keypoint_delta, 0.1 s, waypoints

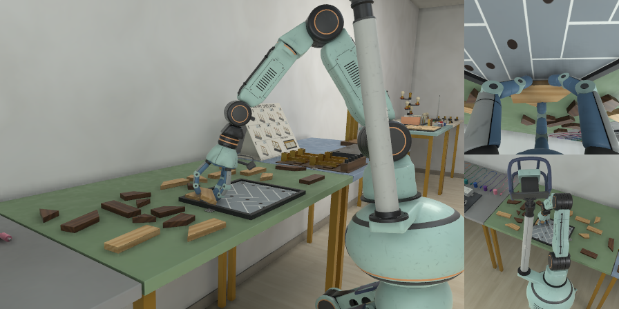R -56 306 1073, -29 96 -5, -36 -15 -92, 43, tips 0 -26 145, 21 9 144, -34 19 147. Base. Camera 1130, 0 17 99, 100 -2 0

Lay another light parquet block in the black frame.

R497500499495497487506502514t500503500i495501499m510494498 B499499499
